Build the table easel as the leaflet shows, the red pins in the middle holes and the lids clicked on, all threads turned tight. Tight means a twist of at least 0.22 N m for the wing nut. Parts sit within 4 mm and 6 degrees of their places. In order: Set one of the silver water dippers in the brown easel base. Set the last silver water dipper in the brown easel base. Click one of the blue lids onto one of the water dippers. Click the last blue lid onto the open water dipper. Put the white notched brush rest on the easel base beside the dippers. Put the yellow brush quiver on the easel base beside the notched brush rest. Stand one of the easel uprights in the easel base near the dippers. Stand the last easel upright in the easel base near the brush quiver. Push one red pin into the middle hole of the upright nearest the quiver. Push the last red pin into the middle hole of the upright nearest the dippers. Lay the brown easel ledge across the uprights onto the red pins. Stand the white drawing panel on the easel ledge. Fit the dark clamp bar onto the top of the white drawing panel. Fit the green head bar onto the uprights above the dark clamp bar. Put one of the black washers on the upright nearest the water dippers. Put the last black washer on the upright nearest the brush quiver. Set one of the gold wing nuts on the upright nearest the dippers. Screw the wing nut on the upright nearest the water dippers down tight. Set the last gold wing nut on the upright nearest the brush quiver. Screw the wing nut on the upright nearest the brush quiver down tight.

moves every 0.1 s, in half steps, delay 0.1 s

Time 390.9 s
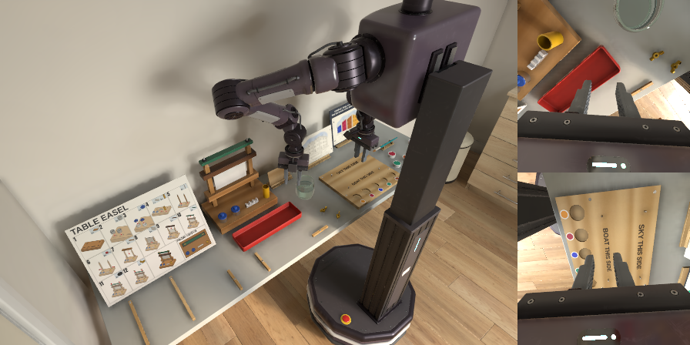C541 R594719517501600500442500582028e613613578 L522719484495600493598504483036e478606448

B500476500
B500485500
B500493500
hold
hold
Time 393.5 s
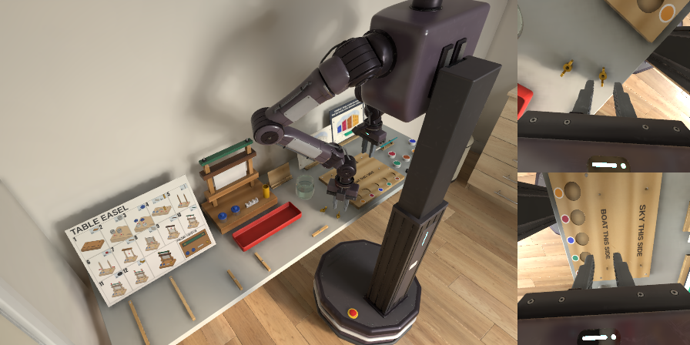C541 R600719521501600501442500582028e619612583 L565747471499600500592500462029e499636456

L498544499e517520489
L501544498
L502536501503500499500
L502526501
L503516499500500500500
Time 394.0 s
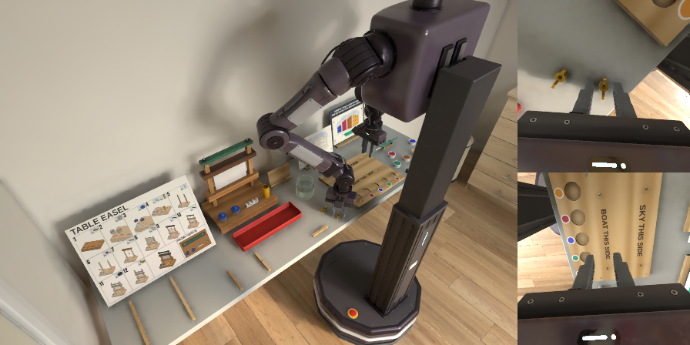C541 R600719521501600501442500582028e619612583 L565757471500600500592500461029e502640456

hold
hold
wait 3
L498500499
hold
hold
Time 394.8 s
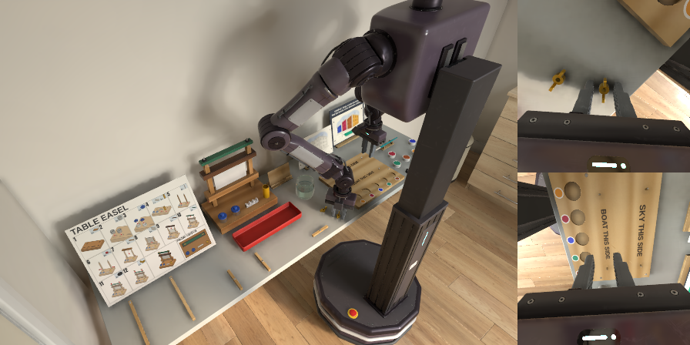C541 R600719521501600501442500582028e619612583 L564759471500600500592500461029e503641456

hold
L501500498500500500471
hold
hold
hold
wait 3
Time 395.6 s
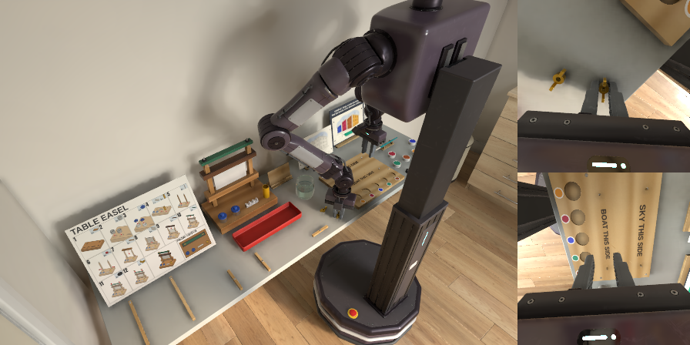C541 R600719521501600501442500582028e619612583 L564759471500600500592500461014e503641456

hold
L500476500
L494452500500496500500
L470440502500484500500
L446440505500474500500e457444458
L428442507500466500500e459436452
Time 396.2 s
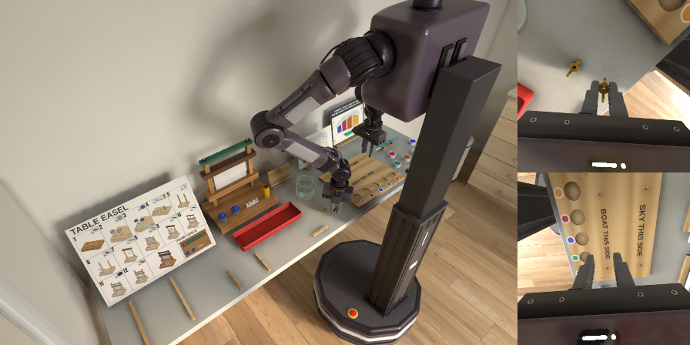C541 R600719521501600501442500582028e619612583 L559749471500600500595500469014e498635451

L423444509500464500500e466434446
L421444509500464500500e474436447
L422446507500462500500e479436450
L422446507499462502500e485440451
L423446507499462502500e493444453
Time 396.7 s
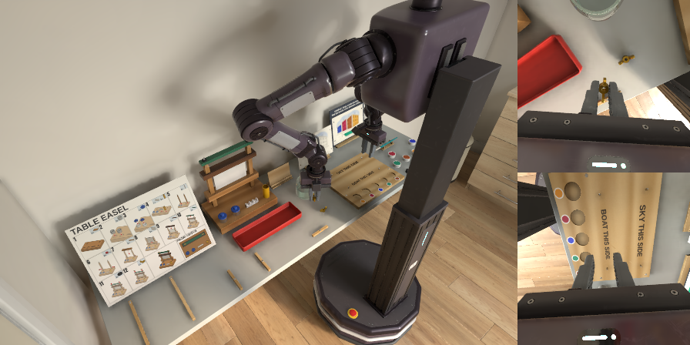C541 R600719521501600501442500582028e619613583 L535732474500600500600500507014e489614434

L423446507500462500500
L421446509500464500500
L422446507500464500500
L422446507500462500500
L422446507499462502500
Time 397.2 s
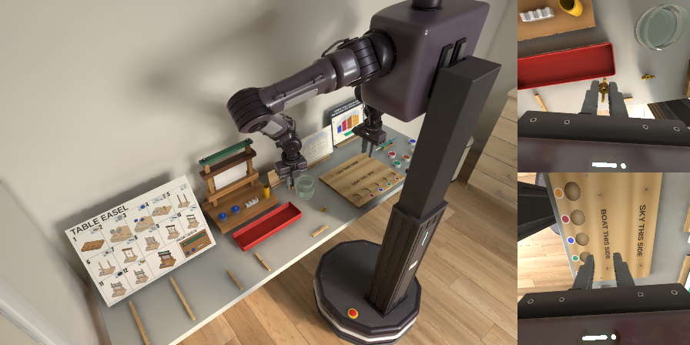C541 R600719521501600501442500582028e619612583 L512717476500600500590500543014e489600422

L421444509499464502500
L423444509500464500500
L423446509500462500500
L423446509500462500500
L422444507500464500500
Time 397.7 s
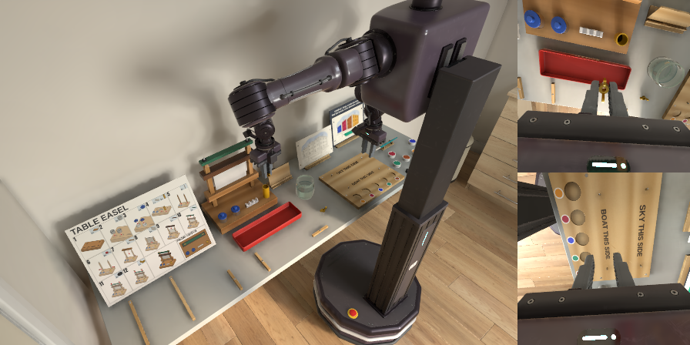C541 R600719521501600501442500582028e619612583 L492703479500600500572500569014e491594416

L422444507500464500500
L421446509499464502500
L423446509499464502500
L423444509500462500500
L423444509500462500500
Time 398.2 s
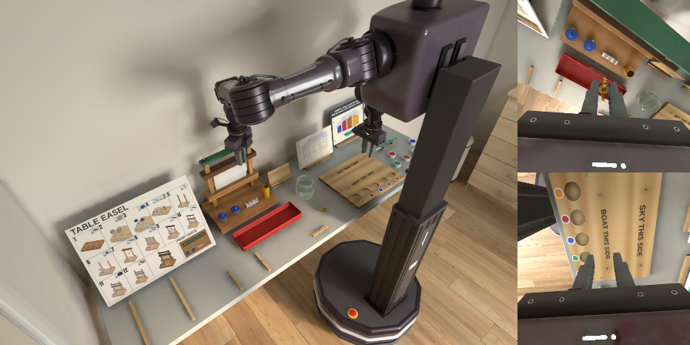C541 R600719521501600501442500582028e619612583 L467687481500600500540500592014e491591417

L423448509499464502500
L422454507499464502500
L423464507500464500500
L423486507500462500500
L427506509499464502500e479506556
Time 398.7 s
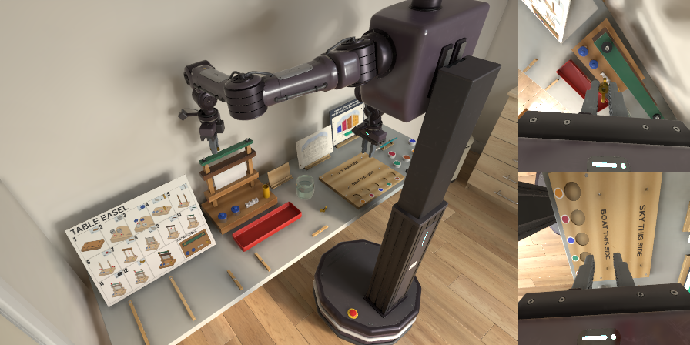C541 R600719521501600501442500582028e619612583 L447677484500600500509500600014e488592423

L445514506499474502500
L465510503499484502500
L488506498499492502500
hold
hold
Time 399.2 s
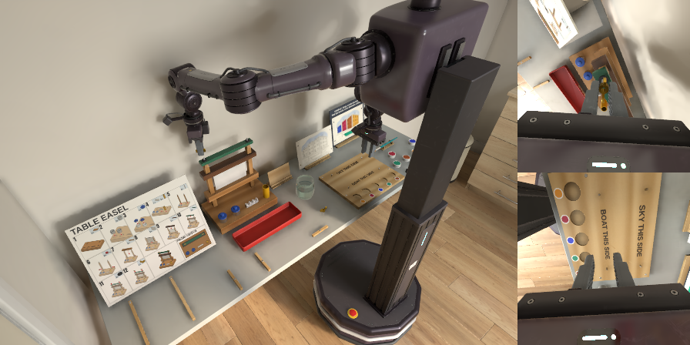C541 R600719521501600501442500582028e619612583 L435679485500600500490500600014e485593433

hold
hold
hold
hold
hold
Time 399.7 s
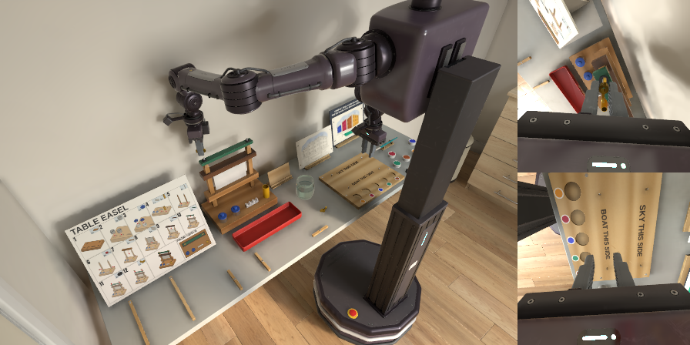C541 R600719521501600501442500582028e619612583 L435680485500600500490500600014e485594433

L506496500
hold
hold
hold
L506506500
L509514499
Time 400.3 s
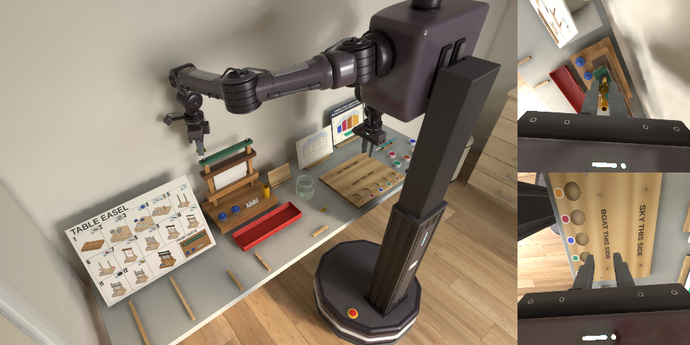C541 R600719521501600501442500582028e619612583 L436679485500600500490500600014e485593433

L509518499
L508516501
hold
L504500499
L504498499
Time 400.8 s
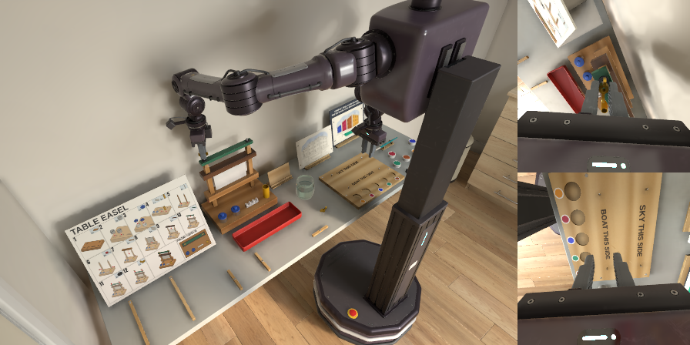C541 R600719521501600501442500582028e619612583 L437684485500600500490500600014e485595433

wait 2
L503498499
L503500499
L504504499
L504508499
L504508499
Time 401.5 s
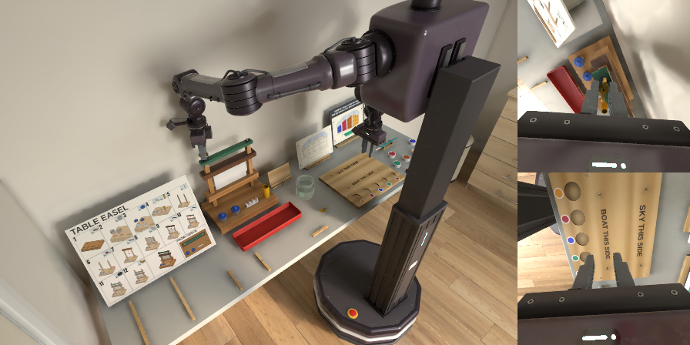C541 R600719521501600501442500582028e619612583 L437685485500600500490500600014e485595433

L504506499
L503504499
L503500499
hold
L504498499500500500500
L504498499500508500500
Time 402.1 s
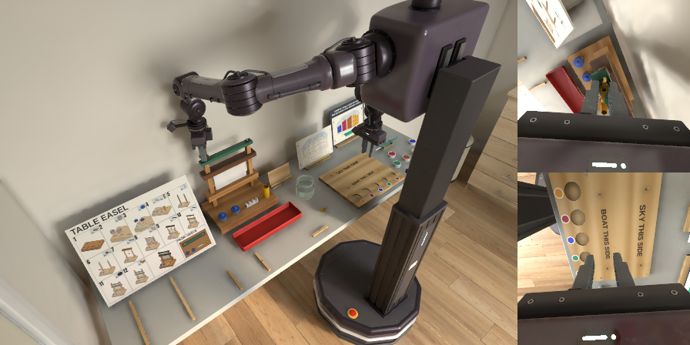C541 R600719521501600501442500582028e619612583 L437686485500600500490500600014e485595433

L503498499500544500500
L503498499500584500500
L504498499500602500500
L504498499500606500500
L504498499500606500500
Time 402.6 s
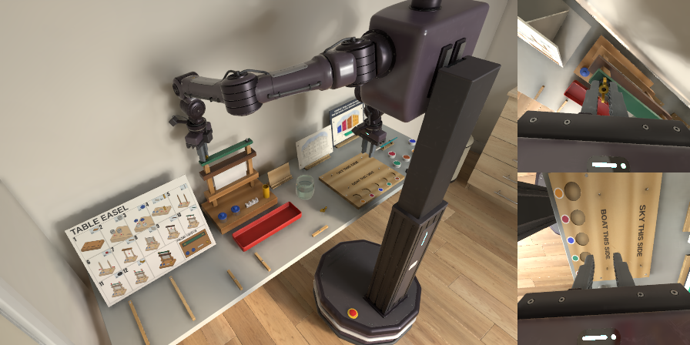C541 R600719521501600501442500582028e619612583 L437686485500600500542500591014e485595433

L504498499500606500500e494492513
L504498499500606500500
L504498501500606500500
L504498499500606500500
L504498499500606500500
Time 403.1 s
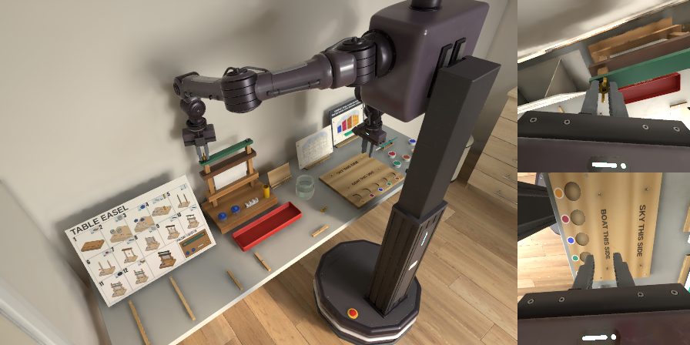C541 R600719521501600501442500582028e619612583 L437686485500600500600500502014e484593434

L504498499500606500500
L504498499500604500500
L504498499500606500500e494492511
L504498499500598500532
L503498499500560500500
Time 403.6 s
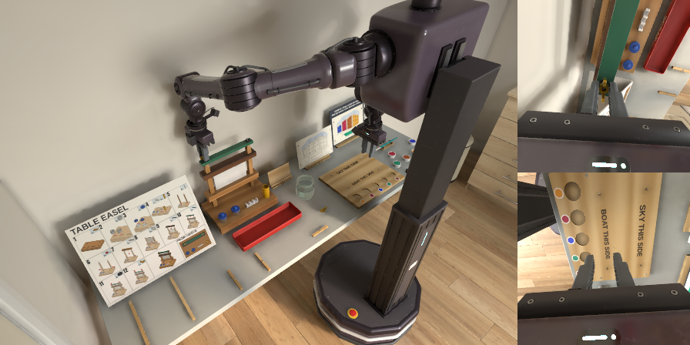C541 R600719521501600501442500582028e619613583 L437686485500600500555500417014e484592434

L503498499500522500500
hold
hold
hold
hold
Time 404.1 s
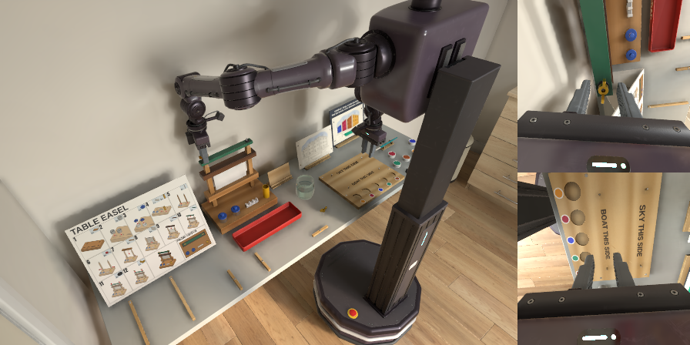C541 R600719521501600501442500582028e619613583 L437687485500600500539500408045e484592434

hold
L504496499500496500500
L504492499500482500500
L503490499500464500500
L503492499500434500500
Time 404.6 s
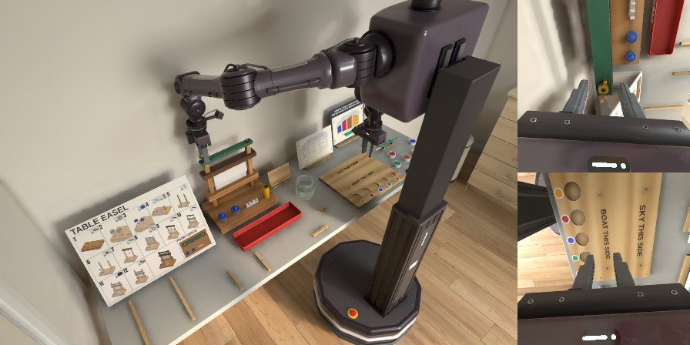C541 R600719521501600501442500582028e619613583 L437686485500600500552500415046e484592434

L503496499500408500500
L504498499500396500500
L504498499500394500500
L503498499500394500500
L503498499500394500500e497500509
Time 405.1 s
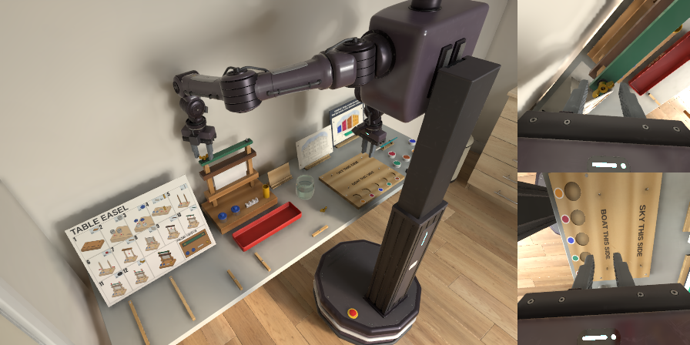C541 R600719521501600501442500582028e619613583 L437685485500600500599500483046e484593433

L504496501500394500500
L504496501500394500500
L504498499500394500500
L504498499500394500500
L504498499500394500500
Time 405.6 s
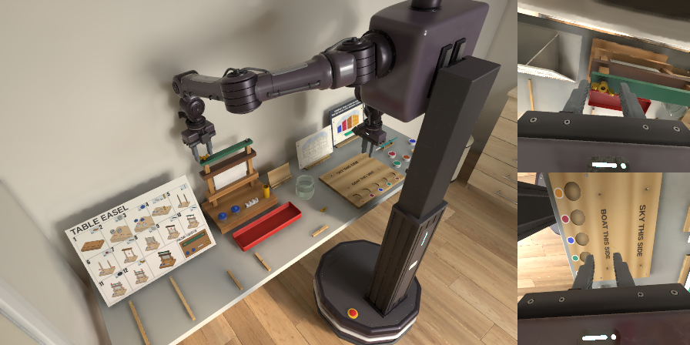C541 R600719521501600501442500582028e619613583 L437685485500600500566500575046e484594433

L503498499500398500472
L503498499500420500500
L504498499500448500500
L504498499500476500500
L504496499499500502500
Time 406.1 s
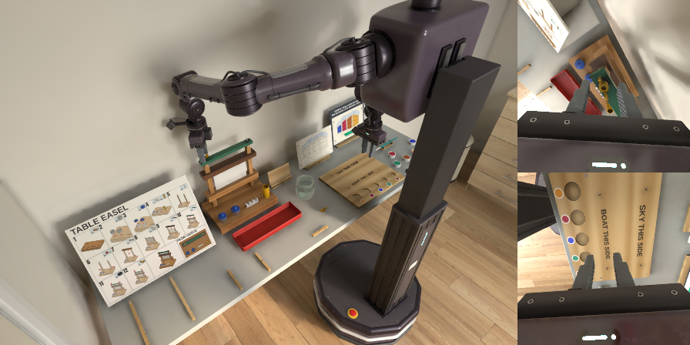C541 R600719521501600501442500582028e619613583 L437685485501600500499500600033e485596433

L504496499499542502500e498492506
L503498499500584500500
L503498499500600500500
L504498499500602500497
L503498499500602500496
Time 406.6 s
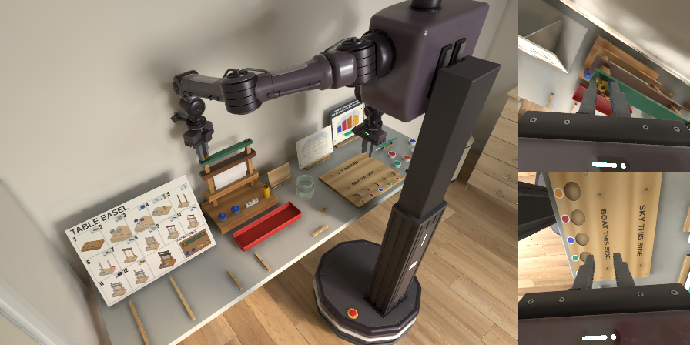C541 R600719521501600501442500582028e619613583 L437685485500600500564500576018e485594433

L503498499500602500509
L504498499500602500500
L504498499500604500500e497492509
L504498499500604500500
L504496501500602500500
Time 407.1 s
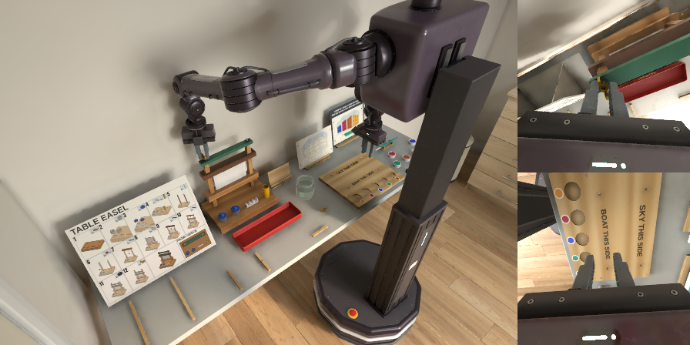C541 R600719521501600501442500582028e619612583 L437685485500600500600500498017e484593434

L504498499500602500500
L503498499500602500500
L503498499500602500500
L504496501502602501500
L504496499502604501500e496490505
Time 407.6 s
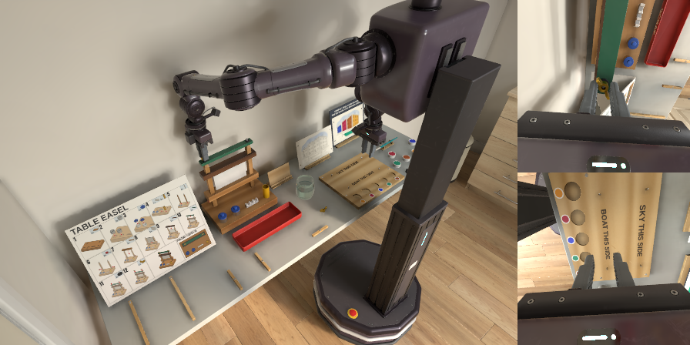C541 R600719521501600501442500582028e619612583 L437685485500600500555499416017e484592434

L504498499500596500528
L504498499500558500500
L504498499500520500500
hold
hold
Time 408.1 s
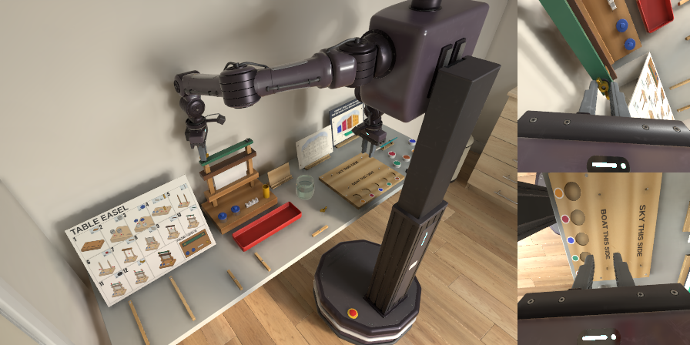C541 R600719521501600501442500582028e619613583 L437685485501600500501500400020e484591434

hold
L503496499
hold
L503498499500498500500
L504498499500484500500
L504498499499464502500
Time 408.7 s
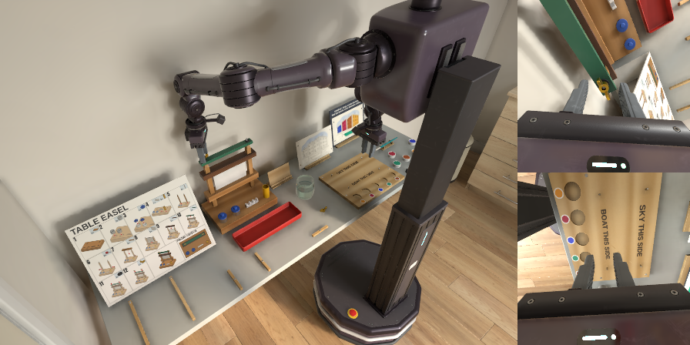C541 R600719521501600501442500582028e619613583 L437685485501600500504500400045e484591434

L504498499499434502500
L503498499500408500500
L503498499500396500500
L504498499500394500500
L504498499500394500500
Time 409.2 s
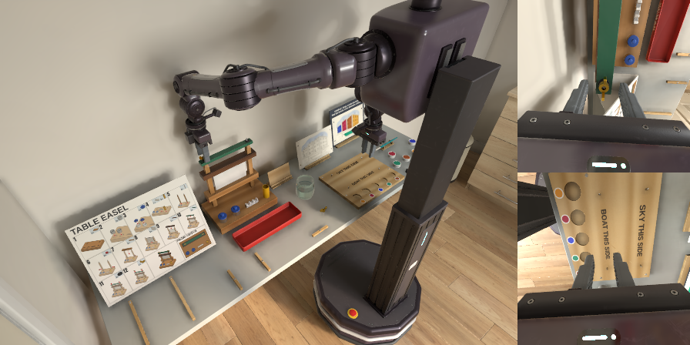C541 R600719521501600501442500582028e619613583 L437685485500600500572500431045e484593434

L504498499500394500500e497500508
L504498499500394500500
L503496499499394502500
L503498497500394500500
L504498499500396500500
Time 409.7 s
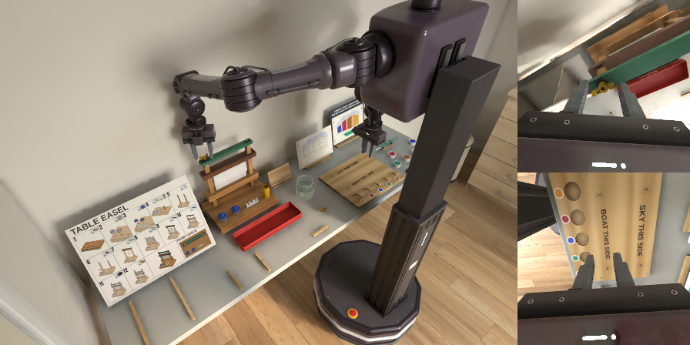C541 R600719521501600501442500582028e619613583 L437685485500600500599500515045e484593434

L504498499500394500500
L504498501500394500500
L503498499500394500500
L504496499500400500472e497500508
L504498499500422500500
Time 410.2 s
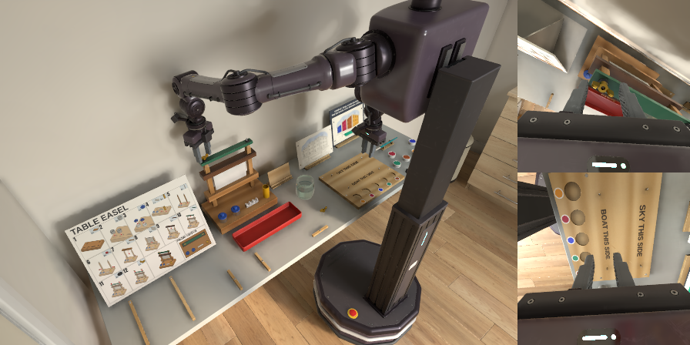C541 R600719521501600501442500582028e619613583 L437685485500600500540500592045e485595433

L503496499500450500500
L503498499500476500500
hold
L504498499
hold
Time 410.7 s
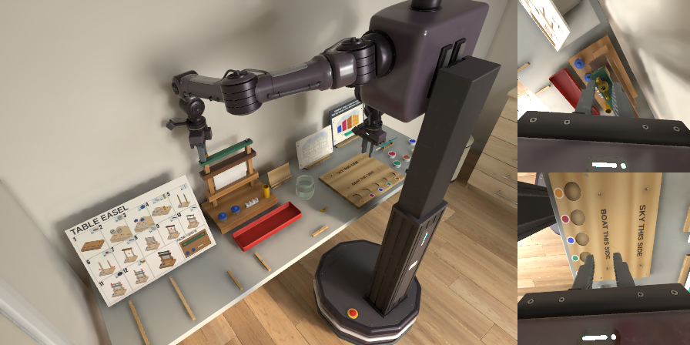C541 R600719521501600501442500582028e619613583 L437685485501600500498500600018e485595433

hold
hold
hold
L503498499500542500500
L503498499500586500500
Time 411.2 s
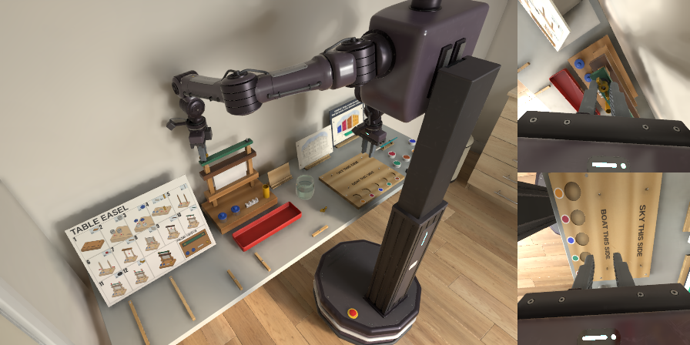C541 R600719521501600501442500582028e619613583 L437685485501600500503500600018e485595433

L504498499500602500500
L504498499500602500500
L504498499500602500500
L504498499500604500500
L504498499500602500500e500490506
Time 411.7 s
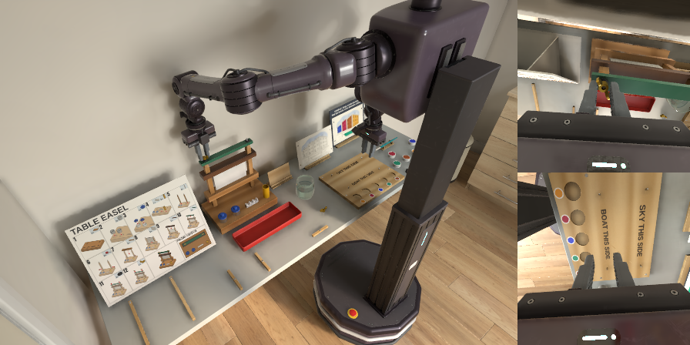C541 R600719521501600501442500582028e619613583 L437685485501600500584500555018e484594434

L504496499502602501500
L502496501502602501500
L502498501500604500500
L504498499500604500500
L504498499500602500500
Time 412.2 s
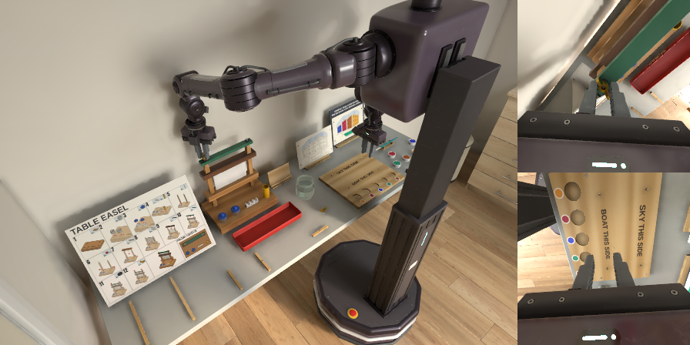C541 R600719521501600501442500582028e619613583 L437685485501600500592499460018e484593434

L504498499500602500500
L504496499500602500500
L504496499502602501500e496488507
L504496499502596501528
L503496499499560502500
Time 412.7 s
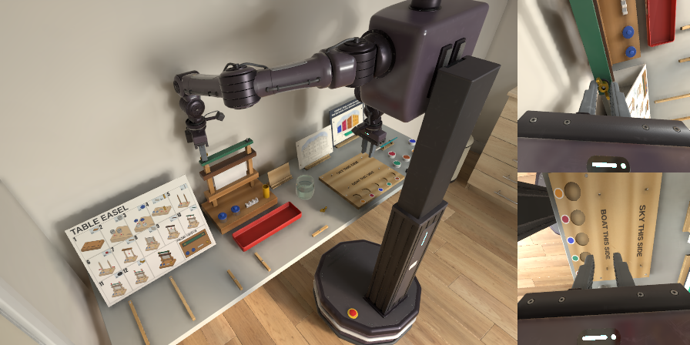C541 R600719521501600501442500582028e619612583 L437685485501600500511500401018e484590434

hold
L504498499500502500500
hold
L503498499
L503498499500498500500
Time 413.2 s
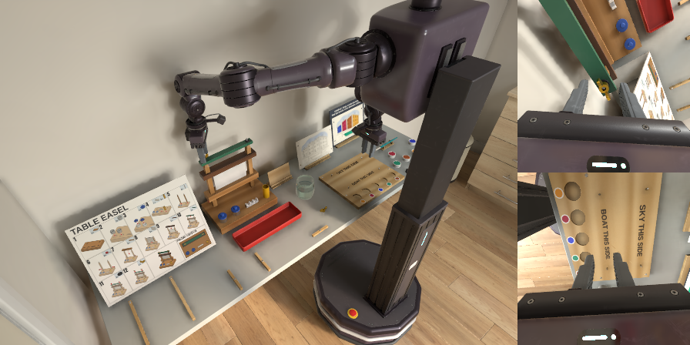C541 R600719521501600501442500582028e619612583 L437685485500600500502500400046e484590434

L504498499500484500500
L504498499500464500500
L503498499500434500500
L503498499500408500500
L504498499499396502500
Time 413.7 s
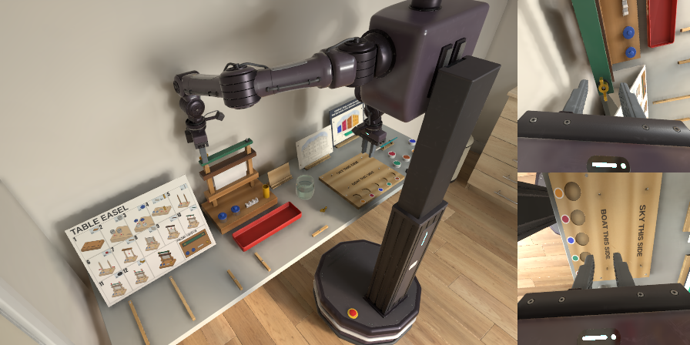C541 R600719521501600501442500582028e619612583 L437686485501600500539500408046e484591434

L504498499499394502500
L504498499500394500500
L503498499500394500500
L504498499500394500500
L504496499500394500500e497500508
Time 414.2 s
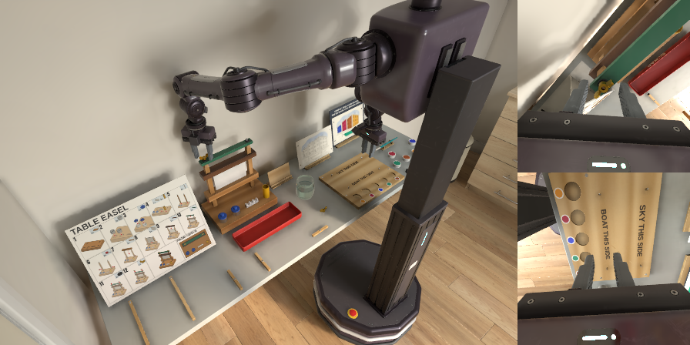C541 R600719521501600501442500582028e619612583 L437686485500600500599500484046e484593434

L503496499500396500500
L504496501500396500500
L504500499500394500500
L503498499499394502500
L503498497500394500500
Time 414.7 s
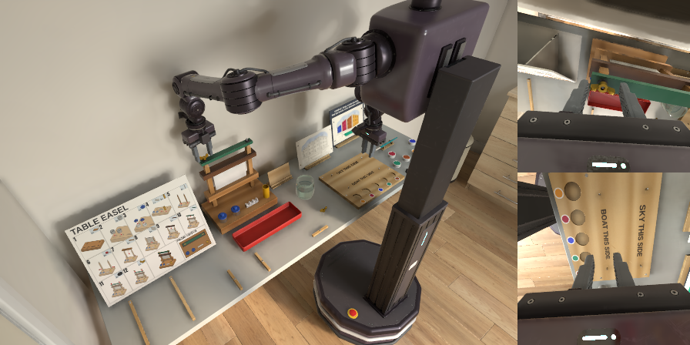C541 R600719521501600501442500582028e619612583 L437686485500600500566500575046e484594434

L504498499500398500472
L504498499500422500500
L504498499500450500500
L503496499500474500500e497496509
L504498499500500500500
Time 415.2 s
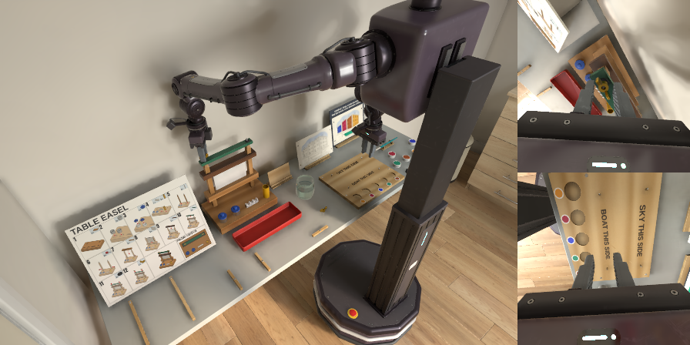C541 R600719521501600501442500582028e619612583 L437686485501600500498500600018e485595434

L504496501500544500497
L504498499500582500500
L503498499502600501500
L503498499502602501500
L503498499500602500500
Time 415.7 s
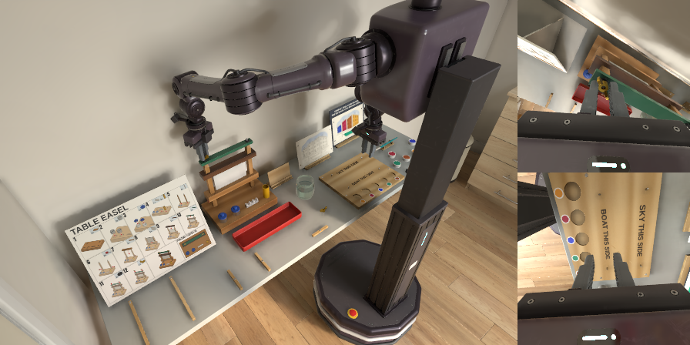C541 R600719521501600501442500582028e619612583 L437686485501600500557499582015e485595433

L504498499499602502500
L504498499499602502503e495492509
L503496499500604500500
L504496501500604500500
L504498499500602500500
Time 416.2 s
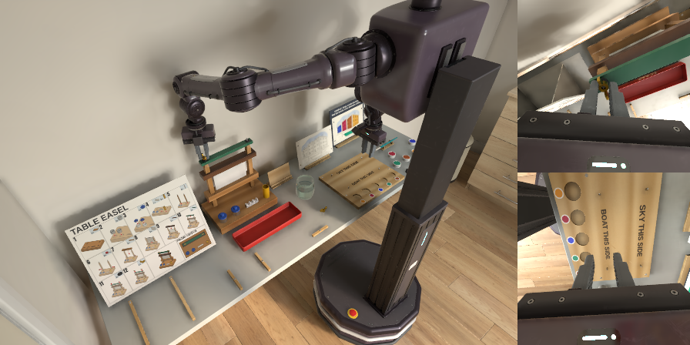C541 R600719521501600501442500582028e619612583 L437686485500600500599500489018e484593434

L504498499500602500500
L504498499500602500497
L504498499500602500500
L503498499500604500508e499488508
L503496499500604500500
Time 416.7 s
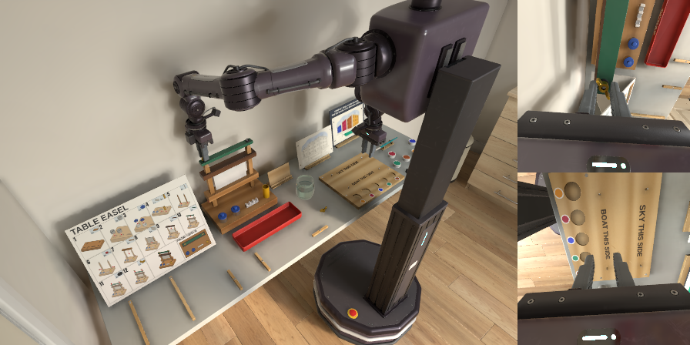C541 R600719521501600501442500582028e619612583 L437686485500600500555499416018e484592434

L504496499500594500500
L504498499500558500500
L504498499502520501500
hold
L503498499500500500500
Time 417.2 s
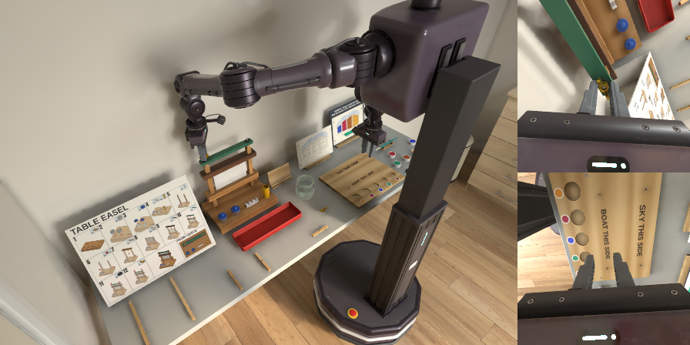C541 R600719521501600501442500582028e619613583 L437686485500600500502500400017e484591434

hold
hold
hold
L504498499500500500529
hold
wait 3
